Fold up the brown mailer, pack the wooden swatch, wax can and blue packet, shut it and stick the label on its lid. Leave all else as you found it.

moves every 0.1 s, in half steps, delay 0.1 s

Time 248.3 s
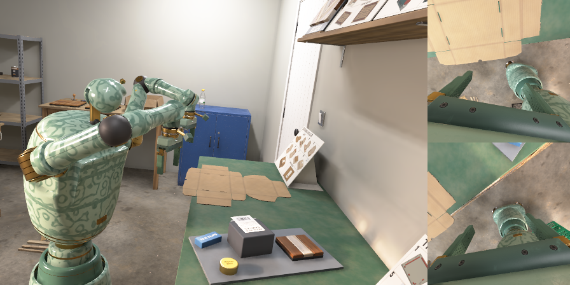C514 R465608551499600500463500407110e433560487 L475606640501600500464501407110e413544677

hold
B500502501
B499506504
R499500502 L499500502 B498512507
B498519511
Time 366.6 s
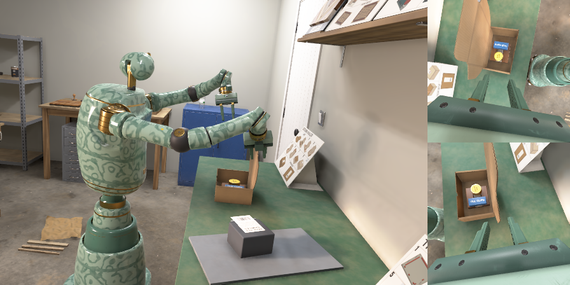C514 R554599586519580556598479497040e477580547 L529580671518592465402521504040e476559739

R499584498 L588560520
R496554499 L585558522
R498518499 L585558522499498498500
R500498500501500498500 L588558520
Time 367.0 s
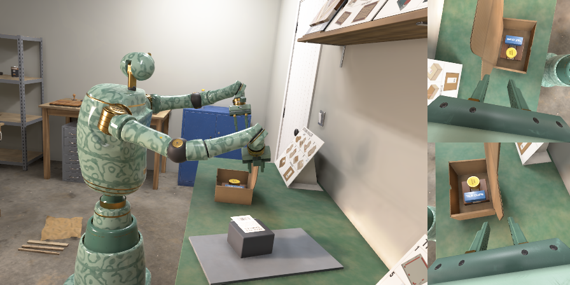C514 R555611585519580557598480497040e475587546 L548593675518592465402520504040e481566731

R499502504 L584560519
R502520515 L555560503
R507540529 L527558487
R509548536 L512556478
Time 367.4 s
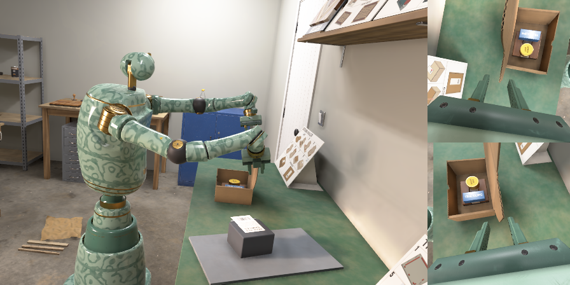C514 R556616588519580557598479497040e475589547 L560606676518592465402520504040e485572721

R509544536500500500476 L508552479500500500476
R497528520 L491532487
R481510507500500500464 L470512496500500500474
R475500501 L460500501
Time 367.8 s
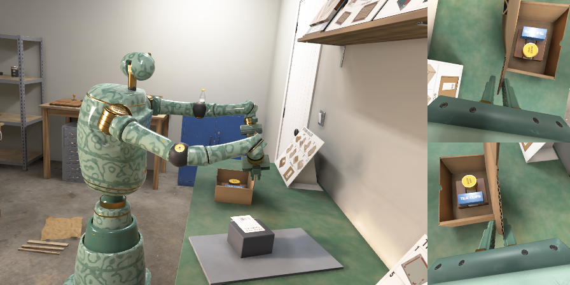C514 R555622593519580557598480496003e475593549 L559614673518592465402520504003e484577722

R477500502 L466500503
R485500500 L479500500
hold
hold
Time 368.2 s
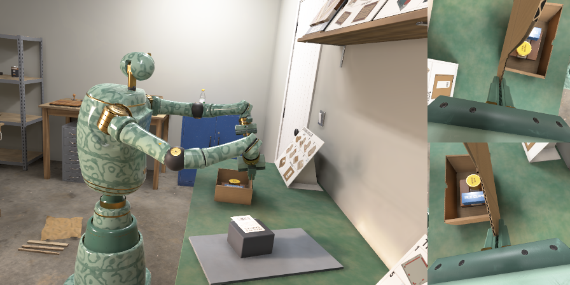C514 R552623593519580557598480497002e473595546 L554614674517592465402520504002e483578727

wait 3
R498496499 L500496500
hold
hold
L498498499
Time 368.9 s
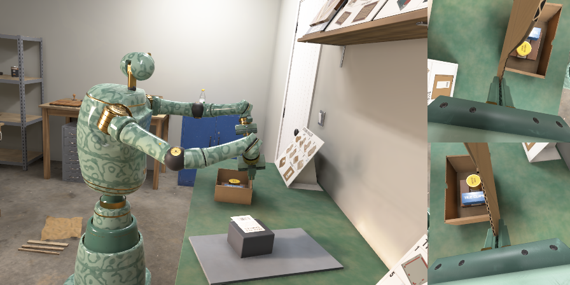C514 R552622593519580557598480497002e473595546 L554614674517592465402520504002e483578727

hold
R498498501501504498504 L496498499499496498504e497496510
R489502501505524495500 L488500499493476494500e483502539
R479504502508544492500 L476504497490456493500
R471504507512552493500 L470504496487448494500
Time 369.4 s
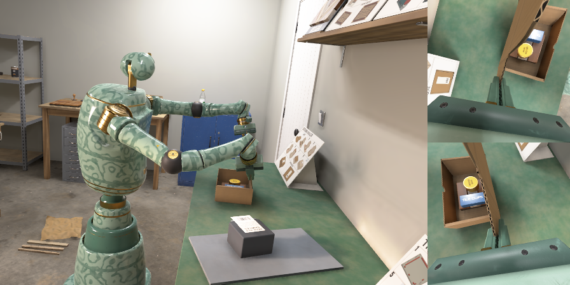C514 R550623594531578555595477479003e467600539 L552615674526590466404523486002e480578733

R475504510513552497500 L474502495486446498500
R478504511513554499500 L481504493485446500500
R480506513513554499500 L482504489485446502500
R481504516513554499500 L483502487485446502500
